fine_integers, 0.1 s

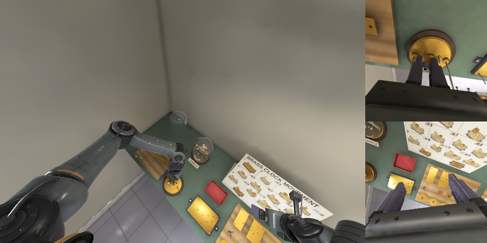R 404 -248 347, 24 9 -97, 35 -94 0, 94. L 343 191 80, -19 3 -98, -17 -98 1, 19. Base. Camera 221 40 966, 49 32 -81, 55 -84 0
40437,-24827,34735,-30206,-5391,-3997,9400,34266,19089,7991,-31044,2746,3088,1941,0,0,0

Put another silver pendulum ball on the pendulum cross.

40413,-24854,34722,-30206,-5393,-3995,9400,34350,19144,7591,-31046,2744,3092,21,-3,-1,0
